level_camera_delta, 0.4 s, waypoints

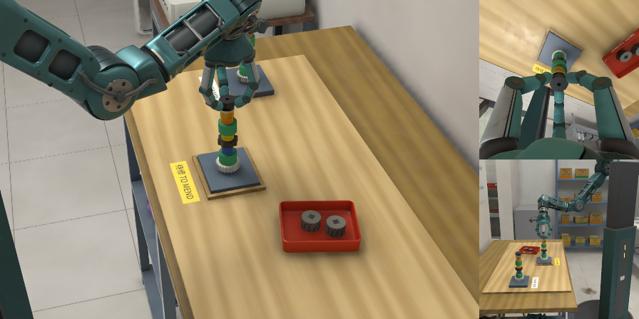R -22 768 1162, 0 100 0, 25 0 -97, 26, tips 0 -21 152, 18 11 151, -19 11 152. Base. Camera 962, 0 62 79, 100 0 0

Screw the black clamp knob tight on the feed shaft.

R500500500500591500485t500504498i496498498m506497497 B500500500
